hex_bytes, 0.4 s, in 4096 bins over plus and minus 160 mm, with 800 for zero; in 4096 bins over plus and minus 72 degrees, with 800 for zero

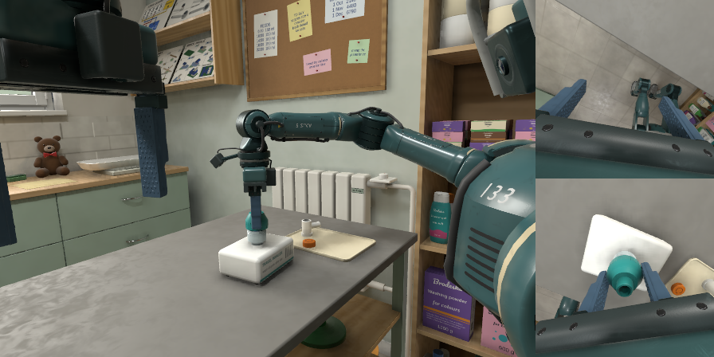R -33 218 733, -1 100 0, -3 0 100, 49. L -125 50 233, 0 100 0, 42 0 91, 110. Base. Camera 334, -1 17 99, 100 4 0

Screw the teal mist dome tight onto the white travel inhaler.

7FF80287A800800800A4A800800800800800800000800800800
